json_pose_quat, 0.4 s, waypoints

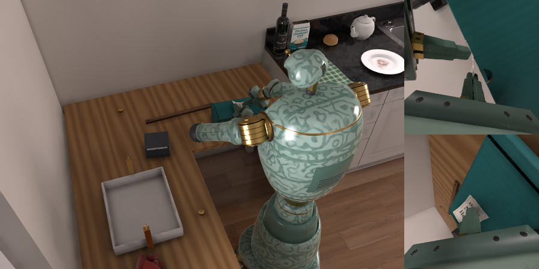R 508 17 120, 51 50 -70, -50 -50 -71, 0. L 505 73 129, 99 -13 -7, 3 63 -78, 0. Base. Camera -820 810 1467, 65 -26 -72, -40 -92 -2
{"right": {"position": [0.508, 0.017, 0.120], "rotation": [0.356, -0.852, 0.354, -0.149], "gripper": 0.000}, "left": {"position": [0.505, 0.073, 0.129], "rotation": [0.595, -0.272, 0.678, -0.334], "gripper": 0.000}, "base": [0.000, 0.000, 0.000]}

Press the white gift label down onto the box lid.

{"right": {"position": [0.507, 0.017, 0.116], "rotation": [0.354, -0.853, 0.355, -0.148]}, "left": {"rotation": [0.594, -0.272, 0.679, -0.334]}}
